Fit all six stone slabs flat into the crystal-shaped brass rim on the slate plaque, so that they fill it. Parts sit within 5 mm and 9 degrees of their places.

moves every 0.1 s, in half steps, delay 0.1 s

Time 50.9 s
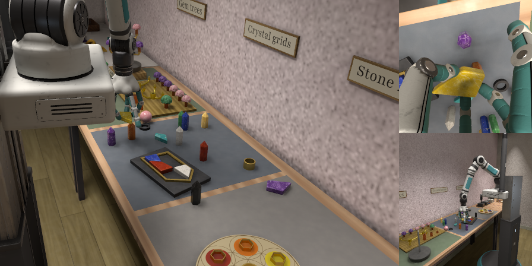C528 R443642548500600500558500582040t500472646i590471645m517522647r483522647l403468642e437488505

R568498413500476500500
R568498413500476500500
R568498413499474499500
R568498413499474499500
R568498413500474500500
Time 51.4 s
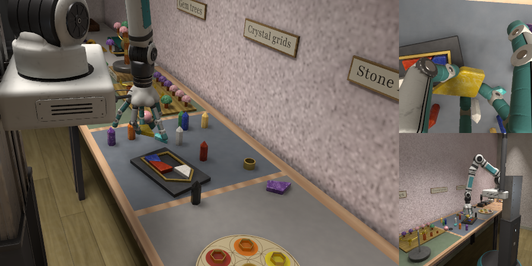C528 R462642524500600500536500593040t500472646i590471645m517522647r483522647l403468642e451482497

R568502413500476500500
R568508413499476499500
R566518416499476499500
R562534424499476499500
R552548434500480500500
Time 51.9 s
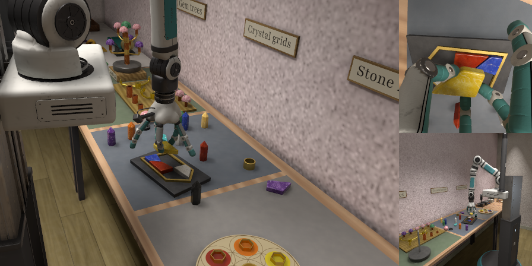C528 R481646501500600500514500599040t500472646i590471645m517522647r483522647l403468642e469482488

R531552460500488500500
R512544484
R503524497500498500500
hold
hold
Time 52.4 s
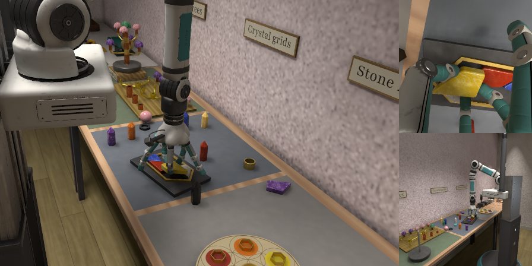C528 R487657494500600500506500600040t500472646i590471645m517522647r483522647l403468642e482493488

hold
R503504497
R503512494501500499500
R501514496
R499510499
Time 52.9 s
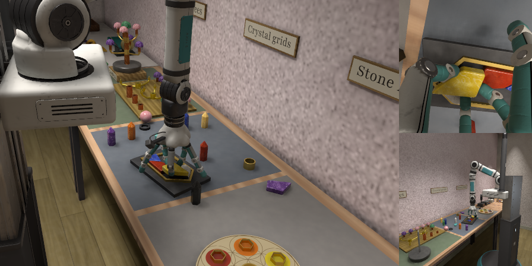C528 R488659493500600500506500600040t500472646i590471645m517522647r483522647l403468642e483494488

hold
R497500500m490490494
R499498501
R499498504
hold
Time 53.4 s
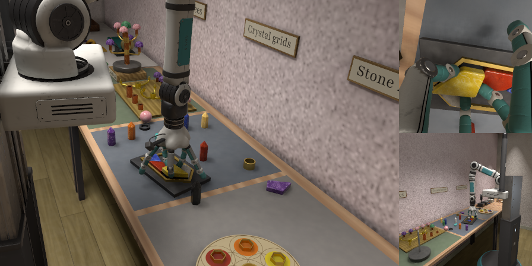C528 R488660494500600500506500600040t500472646i590471645m516523647r483522647l403468642e483496489

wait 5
R497498497
hold
hold
hold
Rt500507497m495495497r505495497l499500499
